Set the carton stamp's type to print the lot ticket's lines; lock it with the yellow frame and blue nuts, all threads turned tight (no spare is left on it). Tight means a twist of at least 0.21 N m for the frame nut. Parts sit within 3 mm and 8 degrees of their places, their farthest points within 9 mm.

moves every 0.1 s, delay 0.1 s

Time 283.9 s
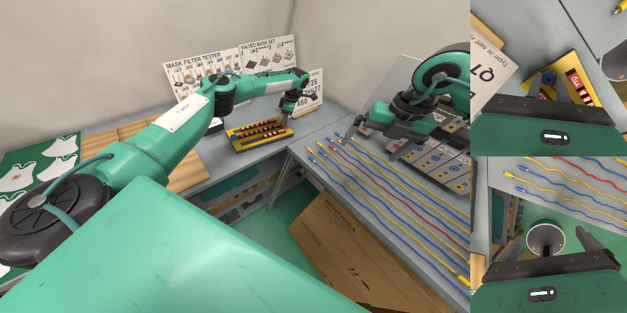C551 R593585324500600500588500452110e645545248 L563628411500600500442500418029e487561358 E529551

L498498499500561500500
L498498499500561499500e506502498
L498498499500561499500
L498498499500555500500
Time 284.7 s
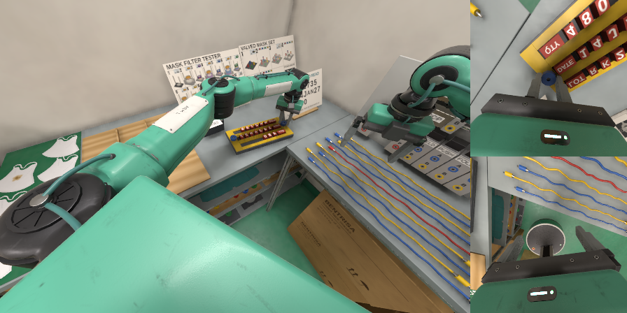C551 R593587324500600500588500452110e645545248 L563630411500600500412500547039e486564358 E529551

hold
L499499499500492500500e504498497
L499499499500478500500
L499498499500463500500
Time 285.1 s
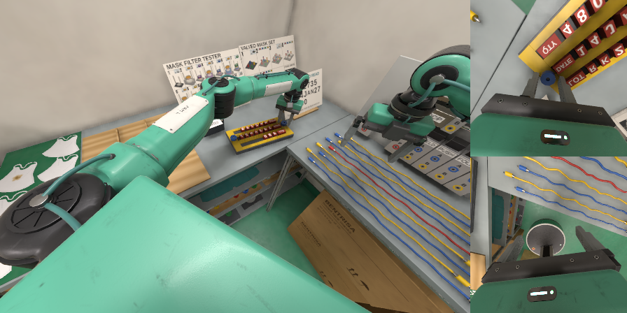C551 R593586324500600500588500452110e646545248 L563629411500600500412500547041e487563358 E529551

L499498498500450500500
L498499498500442500500e504499498
L499500499500439500500
L499499499501439500500
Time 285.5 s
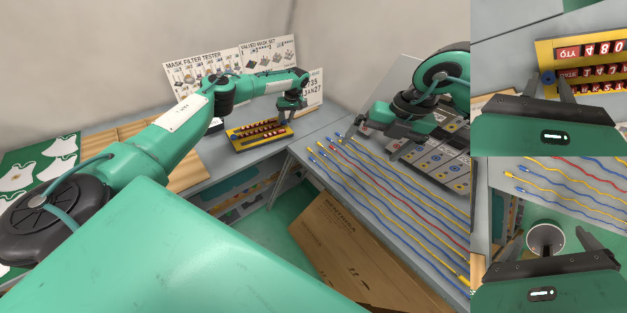C551 R593585324500600500588500452110e646545248 L563628411500600500402500480041e487562358 E529551

L499499498500440501500
L499499499500440501500e508501496
L499499499500439500500
L499498499500440500500
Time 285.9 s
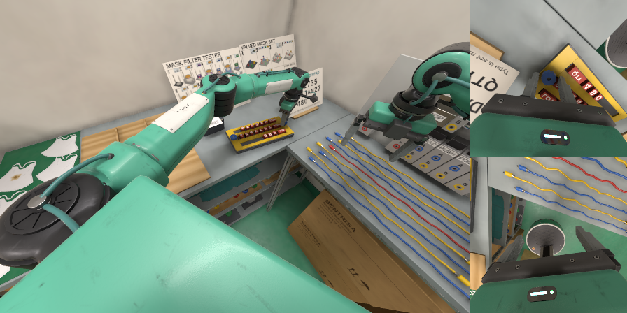C551 R593585324500600500588500452110e645544248 L563628411500600500464500407041e487560358 E529551

L498498499500440500500e507500498
L498500498500439501500
L499499498500439500500
L499500498500440500500
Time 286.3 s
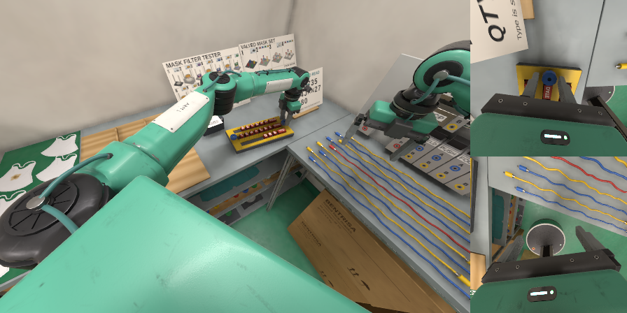C551 R593585324500600500588500452110e646544248 L563628412500600500541500409041e487560358 E529551

L499498499500440500500e507501498
L499498499500440501500
L499498499500439501500e508499496
L499500498500439500500
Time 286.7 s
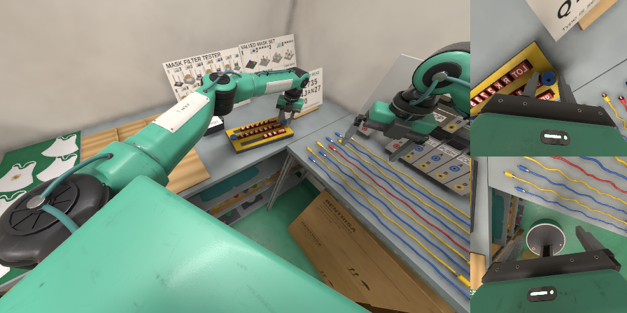C551 R593586324500600500588500452110e646545248 L563628411500600500597500474041e487561358 E529551

L498498500501440500500
L498498500501445500500
L498499498500455500500e507500498
L499500498500470500500
